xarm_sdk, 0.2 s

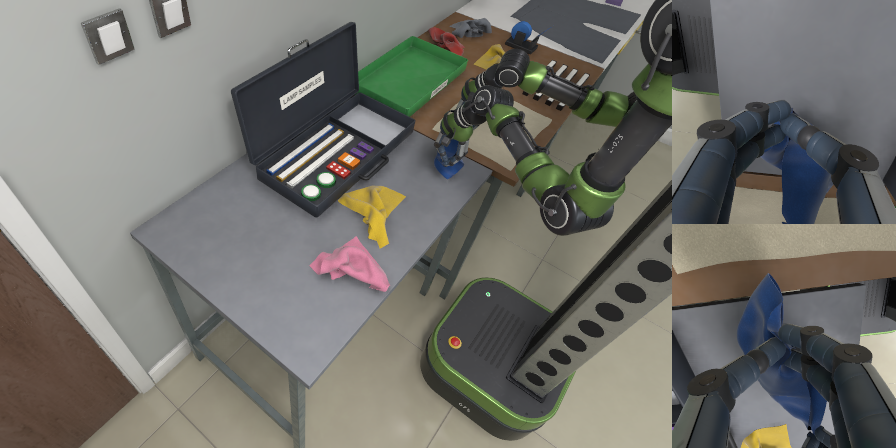R 462 -136 923, -3 0 -100, -100 2 3, 0, tips 0 -7 145, 12 4 147, -12 4 148. L 435 22 908, -4 -1 -100, 100 1 -4, 0, tips 0 6 145, 12 -3 147, -12 -5 147. Base. Camera 115 1000 1761, 37 -52 -77, -77 -63 5
right.set_servo_cartesian([462.3, -135.6, 922.6, 178.4, 0.0, -91.2])
right.set_gripper_position(0)
right.move_thumb(0.0, -7.4, 145.4)
right.move_index(11.5, 4.5, 147.3)
right.move_middle(-11.5, 4.2, 147.6)
left.set_servo_cartesian([435.0, 22.2, 908.2, -177.9, 0.3, 90.8])
left.set_gripper_position(0)
left.move_thumb(0.0, 6.0, 145.1)
left.move_index(11.5, -3.3, 146.9)
left.move_middle(-11.5, -5.4, 147.1)
base.move(0.0, 0.0, 0.0)

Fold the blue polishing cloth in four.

right.set_servo_cartesian([450.1, -128.9, 950.3, 178.0, 0.2, -90.8])
right.move_thumb(0.0, 4.4, 140.3)
right.move_index(11.5, -6.3, 142.6)
right.move_middle(-11.5, -7.1, 142.5)
left.set_servo_cartesian([430.8, 37.3, 941.7, -177.8, 0.2, 90.8])
left.move_thumb(0.0, -4.6, 140.4)
left.move_index(11.5, 6.0, 143.0)
left.move_middle(-11.5, 4.3, 142.8)
